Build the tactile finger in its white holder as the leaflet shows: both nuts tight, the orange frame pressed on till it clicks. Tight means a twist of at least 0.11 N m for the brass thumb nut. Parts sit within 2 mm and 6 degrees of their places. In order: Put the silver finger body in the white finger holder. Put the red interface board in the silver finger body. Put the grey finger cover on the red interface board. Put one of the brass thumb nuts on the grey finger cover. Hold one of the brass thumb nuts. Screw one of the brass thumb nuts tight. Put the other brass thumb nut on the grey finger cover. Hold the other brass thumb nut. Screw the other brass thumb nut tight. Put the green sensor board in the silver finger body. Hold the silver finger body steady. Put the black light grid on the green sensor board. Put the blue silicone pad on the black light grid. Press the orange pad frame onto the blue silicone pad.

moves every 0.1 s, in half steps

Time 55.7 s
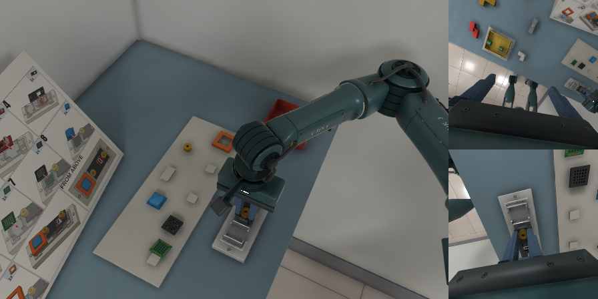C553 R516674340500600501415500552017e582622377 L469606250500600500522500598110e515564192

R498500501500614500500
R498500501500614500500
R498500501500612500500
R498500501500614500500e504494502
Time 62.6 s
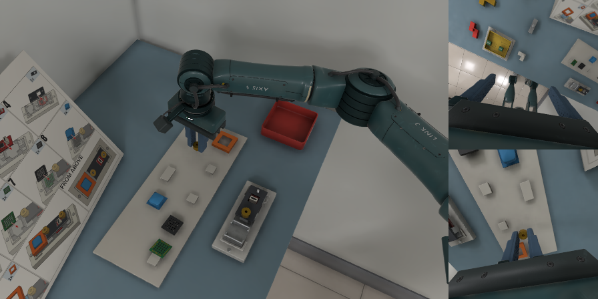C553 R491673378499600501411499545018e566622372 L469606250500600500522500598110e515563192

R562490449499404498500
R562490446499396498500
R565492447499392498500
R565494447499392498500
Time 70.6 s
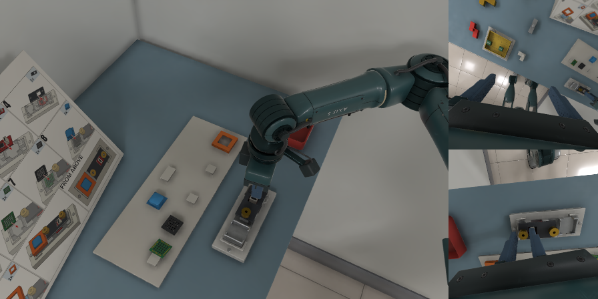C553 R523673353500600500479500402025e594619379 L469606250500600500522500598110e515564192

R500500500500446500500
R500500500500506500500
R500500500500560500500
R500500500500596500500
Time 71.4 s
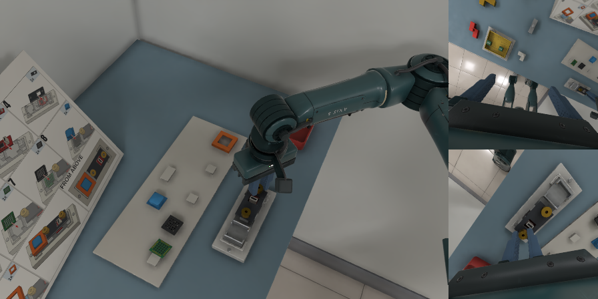C553 R523673353500600500408500460018e594620379 L469606250500600500522500598110e515564192

R500500500500614500500
R500500500499616498500
R500500500499616498500
R500500500500614500500
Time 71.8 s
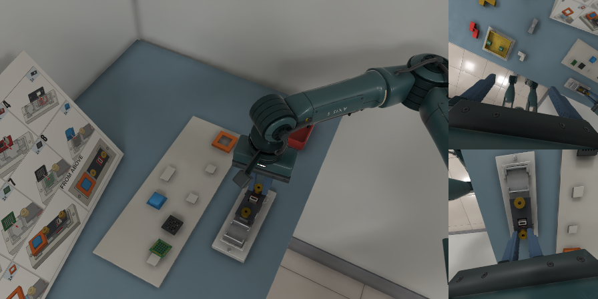C553 R523673353500600500409500542018e594619379 L469606250500600500522500598110e515564192

R500500500500612500500
R500500500500612500500
R500500500499612498500
R500500500499614498500
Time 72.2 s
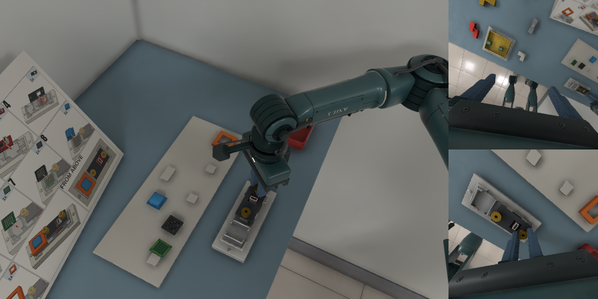C553 R523673353500600500468500595018e594620379 L469606250500600500522500598110e515564192

R500500500500612500500
R500500500502614499500
R500500500500616500500e497496500
R500500500499614498500
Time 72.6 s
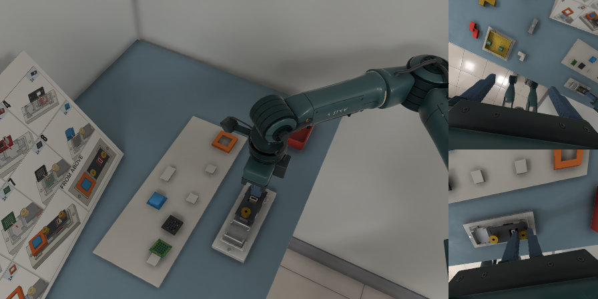C553 R523673353500600500548500588018e594620379 L469606250500600500522500598110e515564192

R500500500500614500500
R499500498500614500500
R499500498500612500500
R500500500499612498500
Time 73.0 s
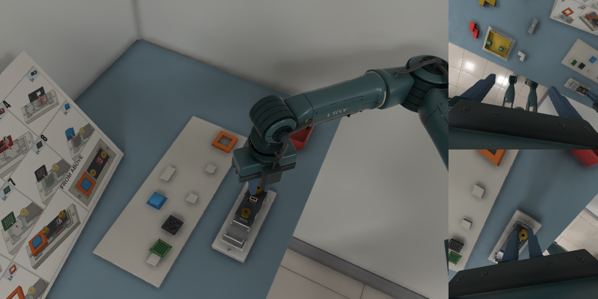C553 R523673353500600501597500524017e594620379 L469606250500600500522500598110e515564192

R500500500498614501500
R500500500500614500500e504496502
R500500500500612500500
R500500500499606498500
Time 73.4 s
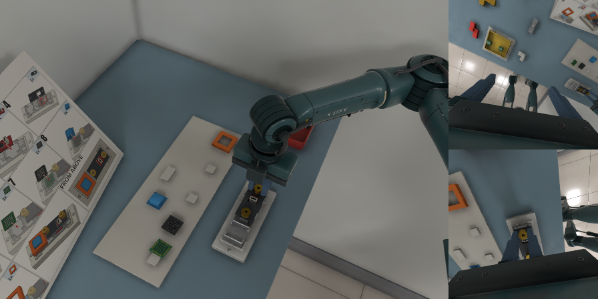C553 R523673353500600500584500445017e594620379 L469606250500600500522500598110e515564192

R500500500500568500500
R500500500500526500500
hold
hold
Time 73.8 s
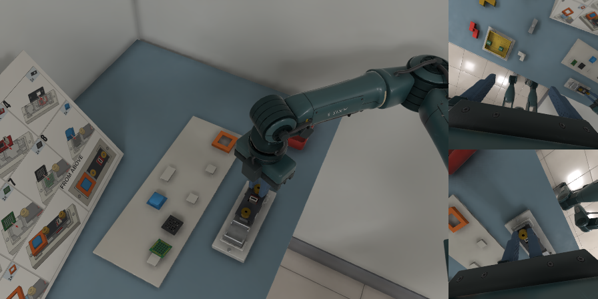C553 R523673353500600500570500429017e594620379 L469606250500600500522500598110e515564192

R500500500500486500510
R500500500500468500507
R500500500500434500500
R500500500500404500500
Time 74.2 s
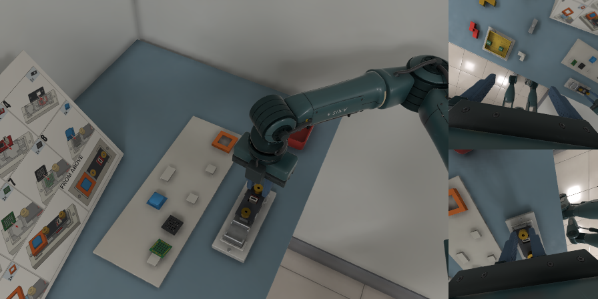C553 R523673353500600500586500448024e594620379 L469606250500600500522500598110e515564192

R500500500500388500500
R500500500500386500500e501494502
R500500500500386500500
R500498500500388503500
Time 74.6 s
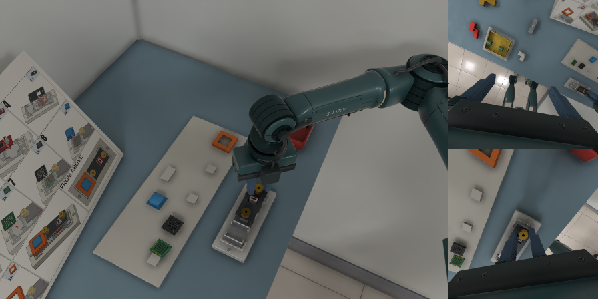C553 R523673353500600500593500538024e594620379 L469606250500600500522500598110e515564192

R500500500498388501500
R500500500500388500500
R500500500501386502500
R500500500501386502500
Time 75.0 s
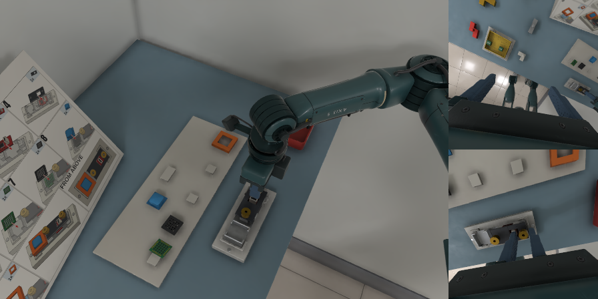C553 R523673353500600500536500593024e594620379 L469606250500600500522500598110e515564192

R500500500500388500500
R500500500500388500500
R500500500500386500500e501492502
R500500500500386500500
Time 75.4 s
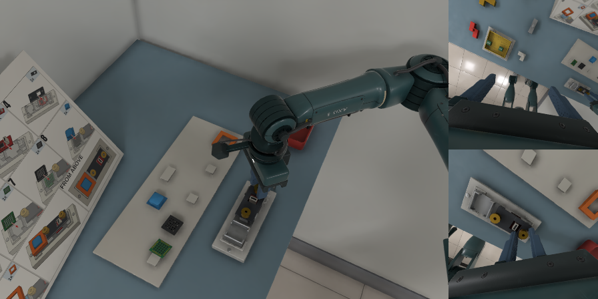C553 R523673353500600500456500590024e594620379 L469606250500600500522500598110e515564192

R500500500498386501500
R500502500498386501500
R500500500500388500500
R500500500501388502500
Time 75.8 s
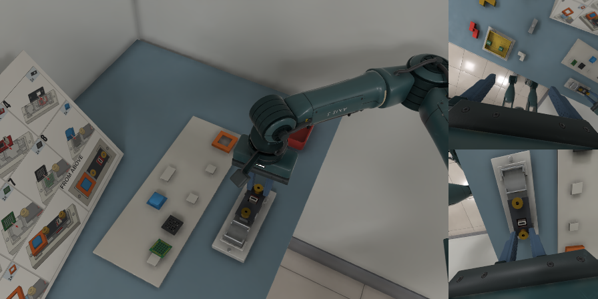C553 R523673353500600500404500528024e594620379 L469606250500600500522500598110e515564192

R500500500501386502500
R500500500500386500500
R500500500500388500500
R500500500500386500500
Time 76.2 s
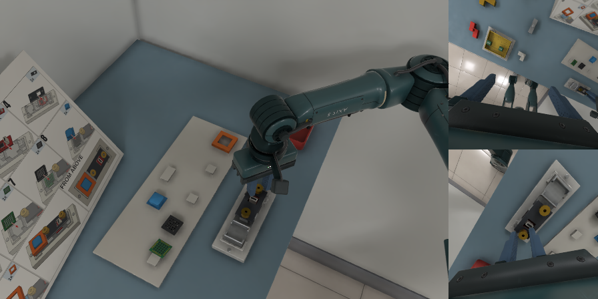C553 R523673353500600500414500449024e594620379 L469606250500600500522500598110e515564192

R500500500500386500500
R500500500500386500500e498494501
R500500500500388500500
R500498500500396500476
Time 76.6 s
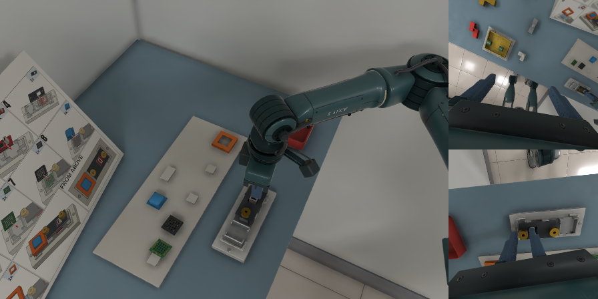C553 R523673353500600500479500402024e594619379 L469606250500600500522500598110e515564192

R500500500500446500500
R500500500500504500500
R500500500500560500500
R500500500500596500500
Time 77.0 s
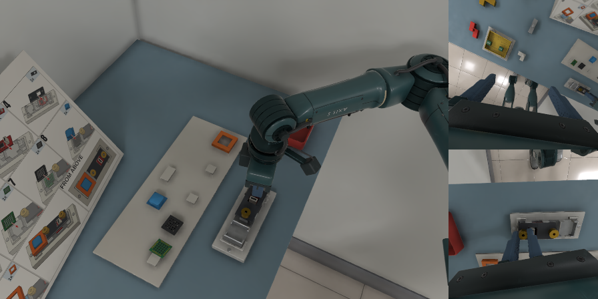C553 R523673353500600500466500406017e594620379 L469606250500600500522500598110e515564192

R500500500500612500500
R500500500500612500500
R500500500500612500500
R500500500500614500500e501492502
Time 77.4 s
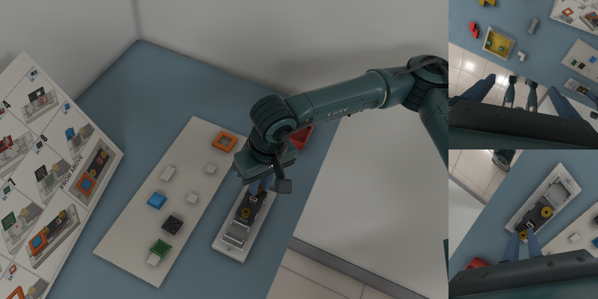C553 R523673353500600500408500461017e594620379 L469606250500600500522500598110e515564192

R500500500499612498500
R500500500499614498500
R500500500500614500500
R500500500500614500500
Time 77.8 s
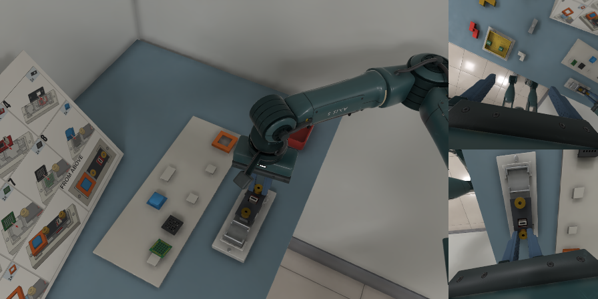C553 R523673353500600500409500541017e594619379 L469606250500600500522500598110e515564192

R500500500500614500500
R500500500500612500500
R500500500500616500500
R500500500499614498500
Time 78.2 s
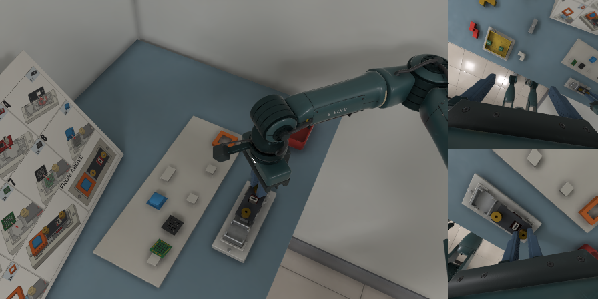C553 R523673353500600500458500591017e594620379 L469606250500600500522500598110e515564192

R500500500499614498500
R500500500500612500500
R500500500502614499500
R500500500499614498500e498494501
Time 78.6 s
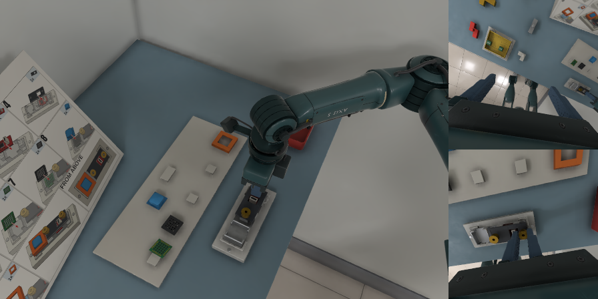C553 R523673353500600500549500587017e594620379 L469606250500600500522500598110e515564192

R500500500499612498500
R500500500500612500500
R500500500500614500500
R500500500500612500500
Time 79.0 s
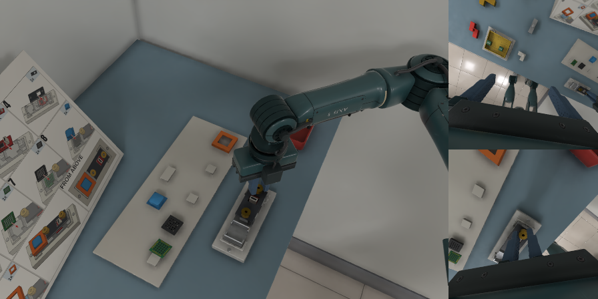C553 R523673353500600500597500524017e594620379 L469606250500600500522500598110e515564192

R500500500499616498500
R500500500499614498500
R500500500500614500500
R500500500500604500500
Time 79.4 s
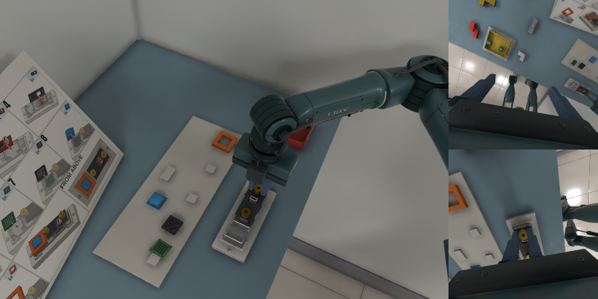C553 R523673353500600500588500453017e594620379 L469606250500600500522500598110e515564192

R500500500500566500500
R500500500499528498500
hold
hold
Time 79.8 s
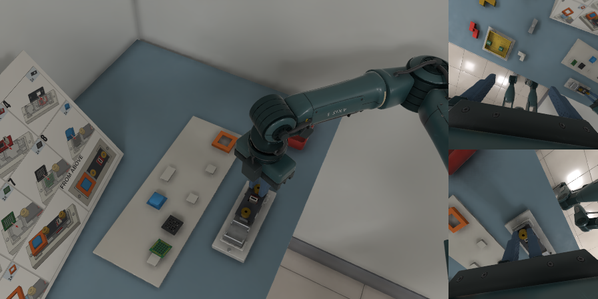C553 R523673353500600500570500429017e594620379 L469606250500600500522500598110e515564192

R500500500500486500510
R500502500500466500508
R500502500500434500500e501492502
R500500500500404500500
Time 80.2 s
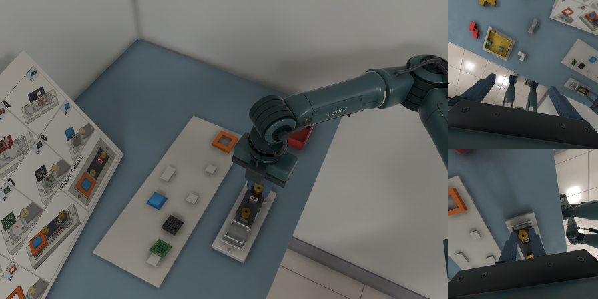C553 R523673353500600500590500457025e594620379 L469606250500600500522500598110e515564192

R500498500501390502500
R500500500500386500500
R500500500500388500500
R500500500498386501500
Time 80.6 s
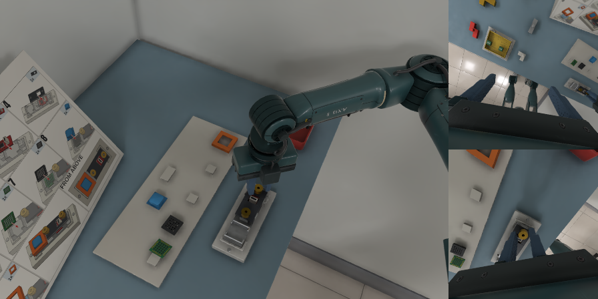C553 R523673353500600500593500537025e594620379 L469606250500600500522500598110e515564192

R500500500500386503500
R500500500501388502500
R500500500500386500500
R500500500500388500500
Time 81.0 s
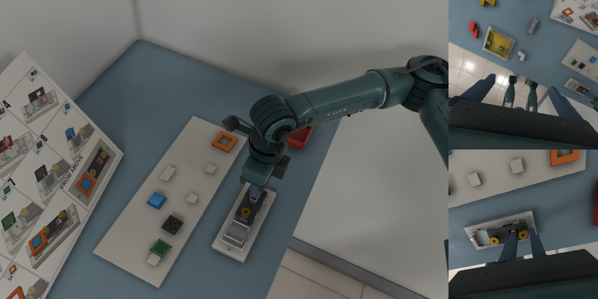C553 R523673353500600500535500593025e594620379 L469606250500600500522500598110e515564192

R500500500500388500500e501494502
R500500500501388502500
R500500500501386502500
R500502500500386500500
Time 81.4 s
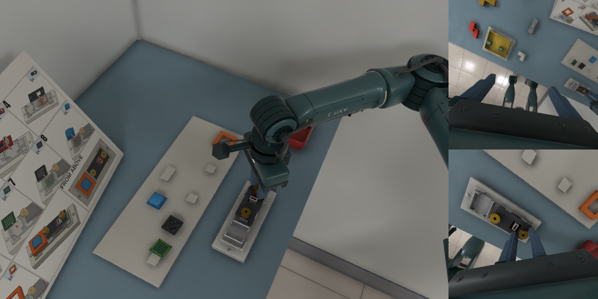C553 R523673353500600501455499590025e594620379 L469606250500600500522500598110e515564192

R500500500500388500500
R500500500500386500500
R500500500500386500500
R500500500500388500500
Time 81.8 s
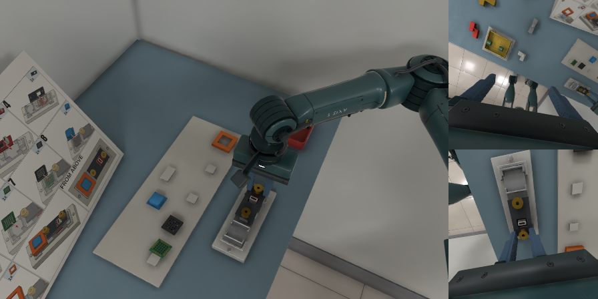C553 R523673353500600500404500529025e594620379 L469606250500600500522500598110e515564192

R500500500500388500500
R500500500500386500500e501494502
R500500500500388500500
R500498500500386500500
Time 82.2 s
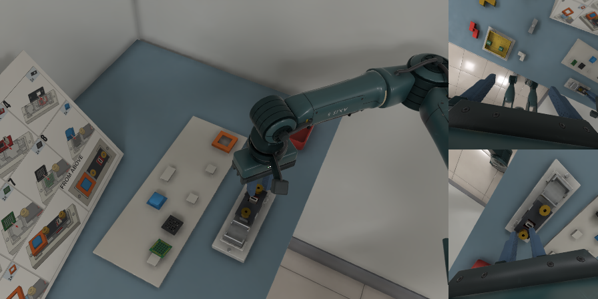C553 R523673353500600500414500449025e594619379 L469606250500600500522500598110e515564192

R500500500500386500500
R500500500500386500500
R500500500500386500500
R500500500500396500475
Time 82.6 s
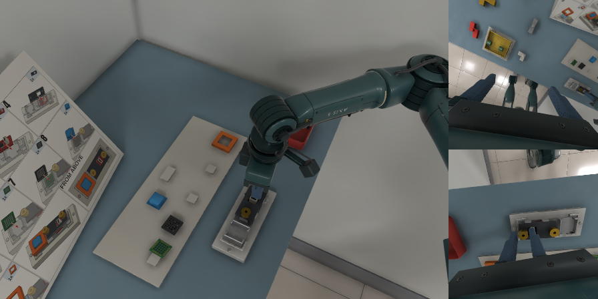C553 R523673353500600500479500402025e594620379 L469606250500600500522500598110e515564192

hold
R500500500500504500500
R500500500500560500500
R500500500500596500500
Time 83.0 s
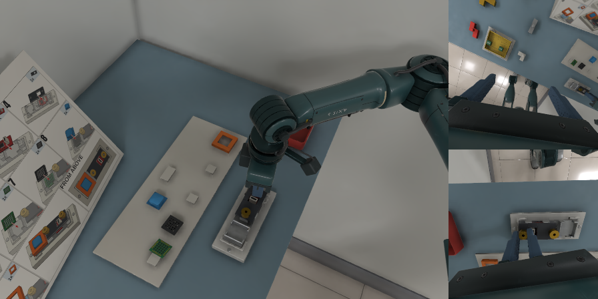C553 R523673353500600500467500406017e594620379 L469606250500600500522500598110e515564192

R500500500500612500500e501494502
R500500500500614500500
R500500500499614498500
R500500500499612498500
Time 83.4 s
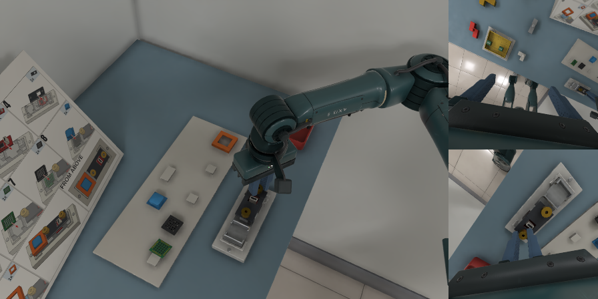C553 R523673353500600500412500452017e594620379 L469606250500600500522500598110e515564192

R500500500500612500500
R500500500500614500500
R500500500500614500500
R500500500500612500500
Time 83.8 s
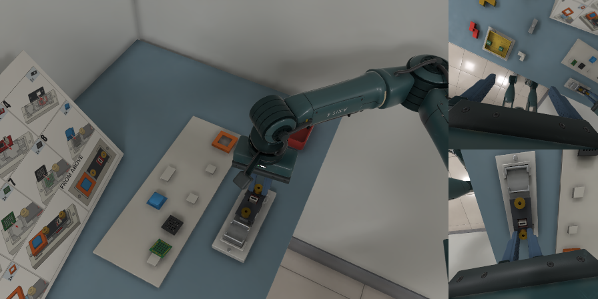C553 R523673353500600500409500541017e594620379 L469606250500600500522500598110e515564192

R500500500500614500500
R500500500500614500500e501492502
R500500500500612500500
R500500500499614498500
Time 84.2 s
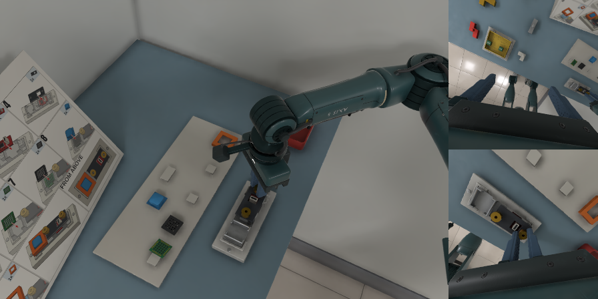C553 R523673353500600501468499595017e594619379 L469606250500600500522500598110e515564192

R500500500499614498500
R500500500500614500500
R500500500500612500500
R500500500500612500500
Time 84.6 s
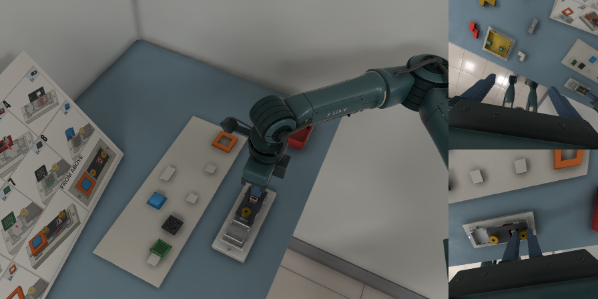C553 R523673353500600501540499592017e594620379 L469606250500600500522500598110e515564192

R500500500500612500500
R499500498500612500500
R499500498498612501500
R500500500498614501500
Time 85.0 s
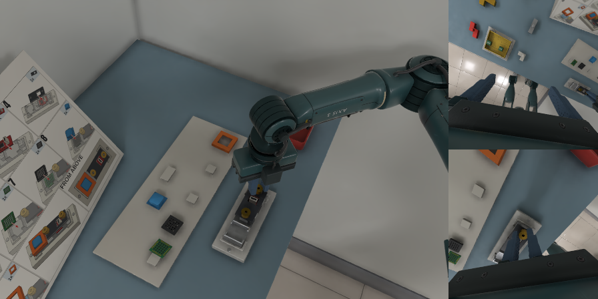C553 R523674353500600500597500524017e594620379 L469606250500600500522500598110e515564192

R500500500500616500500e501494502
R500500500499614498500
R500500500500614500500
R500500500500606500500
